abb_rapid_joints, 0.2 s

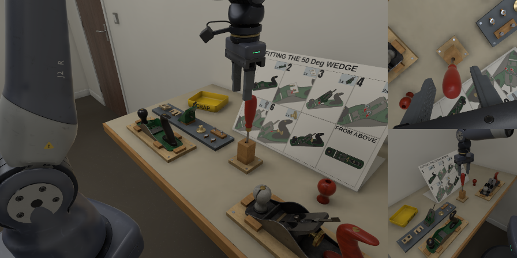R joints 31 28 74 1 79 19, 461 -235 235, 1 2 -100, 77 64 2, 49. Torso joints 524. Base. Camera -90 -360 464, 77 37 -51, 40 -92 -7
MoveAbsJ [31.0,27.5,74.1,1.4,78.5,19.0], vmax, fine, tool0;
g_MoveTo 49.0;
Set_torso [523.6];
Set_base [0.0,0.0,0.0];

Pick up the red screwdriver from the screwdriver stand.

MoveAbsJ [32.5,30.7,74.1,1.9,75.4,17.3], vmax, fine, tool0;
g_MoveTo 45.0;
